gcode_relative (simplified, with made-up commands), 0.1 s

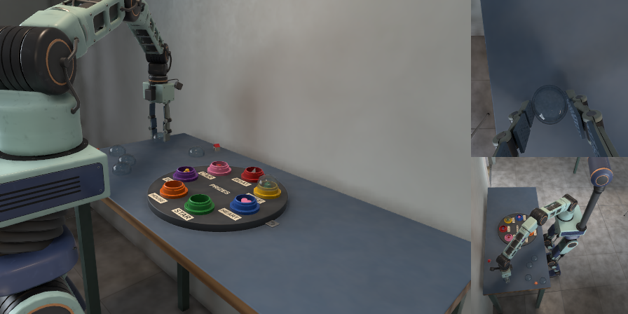R 539 432 45, 1 1 -100, 23 -97 0, 49. Base. Camera -154 -673 412, 66 68 -33, 73 -69 4

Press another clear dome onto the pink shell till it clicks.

G91 G1 X-1.9 Y-21.3 Z4.6 A0.1 B-0.1 C-0.3 S39.5
